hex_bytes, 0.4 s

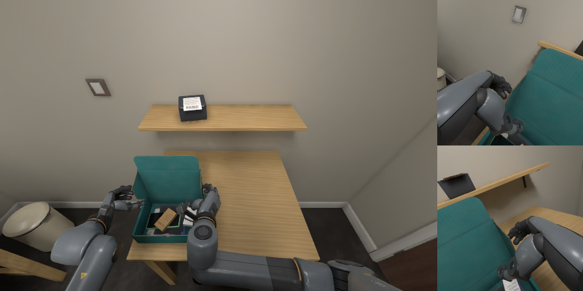R -77 540 325, -56 59 58, 73 1 68, 59, tips 16 10 123, 27 85 125, 6 84 125, -16 85 121. L -304 545 322, 55 59 59, 74 -2 -67, 60, tips 17 -9 124, 27 -86 125, 6 -84 125, -16 -85 121. Base. Head 0 42. Camera 1521, 0 67 74, 100 0 0

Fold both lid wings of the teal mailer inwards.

8008008008098007FA6048008008008008008008008008008008008007F97FF7FE7F97FB8095DD8008008007FD804800800800800800800800800800800800800
